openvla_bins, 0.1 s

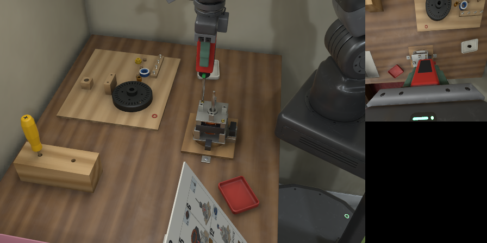R 56 -160 998, -2 71 70, 16 -69 70, 42. Camera 1633, 1 -71 -70

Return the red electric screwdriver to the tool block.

121 126 120 128 128 128 78
